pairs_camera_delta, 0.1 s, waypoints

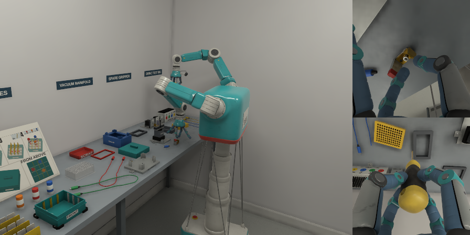R -6 -244 2099, -5 96 28, -95 5 -32, 23, tips 0 -15 123, 20 0 122, 0 21 122, -18 0 122. L 14 133 1893, -8 97 22, 48 -16 86, 12, tips 0 13 123, 92 0 112, 0 -13 123, -93 0 111. Base. Camera 1549, 4 -96 -27

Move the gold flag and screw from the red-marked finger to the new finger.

R: position x=+0 y=+0 z=+0 rotation rx=+0.2 ry=-0.8 rz=-0.5 grip=-15 thumb thumb_x=+2 thumb_y=+29 thumb_z=-21 index index_x=-42 index_y=+0 index_z=-38 middle middle_x=+8 middle_y=-41 middle_z=-34 ring ring_x=+36 ring_y=+0 ring_z=-28 | L: position x=-1 y=+19 z=+6 rotation rx=+0.1 ry=+0.0 rz=+0.0 grip=+1 thumb thumb_x=+0 thumb_y=+0 thumb_z=+0 index index_x=+4 index_y=+0 index_z=-4 middle middle_x=+0 middle_y=+0 middle_z=+0 ring ring_x=-3 ring_y=+0 ring_z=-3 | base forward=-1 left=+0 turn_left=+0.0
